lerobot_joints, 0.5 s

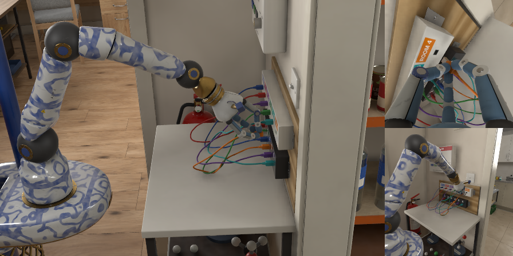R joints 23 20 31 102 143 -19 32, 674 15 1076, 70 0 -71, -71 -1 -70, 6, tips 0 -6 145, 13 6 146, -12 6 147. Torso joints 514. Base. Camera 553 -1216 1763, -4 88 -48, 100 1 -6
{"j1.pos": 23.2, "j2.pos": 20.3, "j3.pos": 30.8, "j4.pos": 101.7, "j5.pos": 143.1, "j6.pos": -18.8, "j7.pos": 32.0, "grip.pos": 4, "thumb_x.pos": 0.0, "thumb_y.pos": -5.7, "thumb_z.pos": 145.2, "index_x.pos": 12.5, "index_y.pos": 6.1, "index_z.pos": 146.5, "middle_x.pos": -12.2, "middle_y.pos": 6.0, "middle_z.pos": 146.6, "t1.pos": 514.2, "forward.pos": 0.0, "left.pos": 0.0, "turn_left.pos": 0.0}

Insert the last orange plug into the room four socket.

{"j1.pos": 25.1, "j2.pos": 22.6, "j3.pos": 33.3, "j4.pos": 98.6, "j5.pos": 144.7, "j6.pos": -20.3, "j7.pos": 28.7, "grip.pos": 0, "thumb_x.pos": 0.0, "thumb_y.pos": -5.8, "thumb_z.pos": 145.5, "index_x.pos": -2.5, "index_y.pos": 3.0, "index_z.pos": 139.4, "middle_x.pos": 2.6, "middle_y.pos": 3.3, "middle_z.pos": 139.5, "t1.pos": 514.2, "forward.pos": 0.1, "left.pos": 0.0, "turn_left.pos": 0.0}
